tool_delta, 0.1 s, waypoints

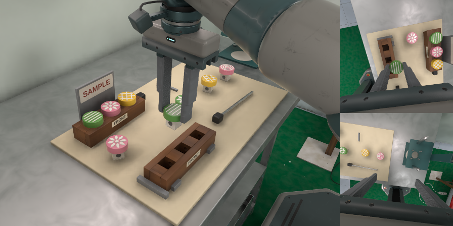R 298 220 875, 0 100 0, 59 0 81, 128. L 25 345 498, 0 100 1, -78 -1 62, 42. Base. Camera 464, 3 58 82, 100 -4 0

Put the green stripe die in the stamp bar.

R500500500500500500500 L553470505501501499490 B500500500
